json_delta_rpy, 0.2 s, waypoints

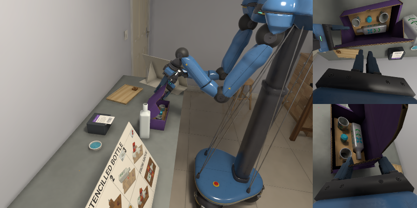R 591 -9 128, 48 64 -60, 78 -1 63, 68. L 559 92 268, 43 -14 -89, 35 94 3, 14. Base. Camera 430 1205 773, 13 -85 -51, -98 -18 5

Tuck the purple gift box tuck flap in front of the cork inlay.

{"right": {"position": {"x": -1.3, "y": -0.6, "z": -2.0}, "rotation": {"roll": -0.7, "pitch": 0.0, "yaw": 0.1}, "grip": 0.62}, "left": {"position": {"x": 3.5, "y": -19.7, "z": -20.0}, "rotation": {"roll": 0.0, "pitch": 0.9, "yaw": -0.7}}, "base": {"forward": -0.1, "left": 0.1, "turn_left": -0.1}}
